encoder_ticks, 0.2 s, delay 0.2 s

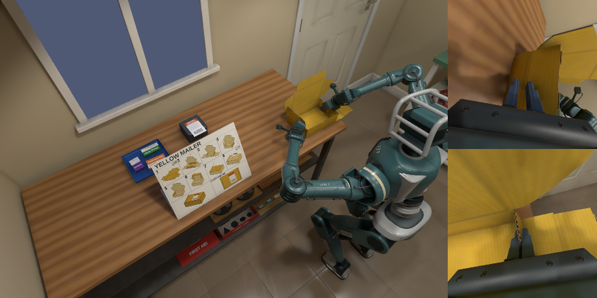R joints 122 26 -126 103 -103 55 83, 562 -116 889, 57 -1 -82, -3 -100 -1, 2. L joints 120 65 -120 119 -86 24 69, 510 159 951, 58 -62 -53, -2 -66 75, 16. Torso joints 259. Base. Camera -163 1001 2095, 53 -31 -79, -56 -83 -5
3433,2346,616,3218,881,2674,2992,2,3411,2787,682,3397,1067,2319,2836,16,259,0,0,2048

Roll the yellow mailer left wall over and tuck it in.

3427,2343,604,3233,835,2664,3030,0,3386,2661,714,3310,1134,2357,2806,39,258,0,0,2048
